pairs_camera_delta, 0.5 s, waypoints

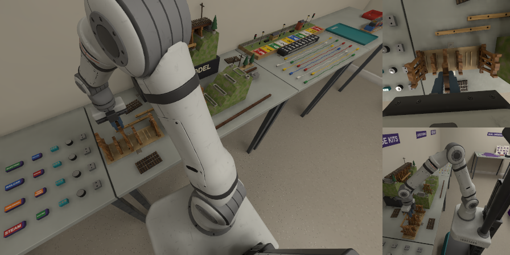R -295 -6 668, 0 59 80, 84 -44 32, 12. Base. Head -27 53. Camera 676, 0 -60 -80

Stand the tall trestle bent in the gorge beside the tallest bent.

position x=+1 y=-26 z=-35 rotation rx=-0.2 ry=-0.6 rz=-0.3 grip=-5
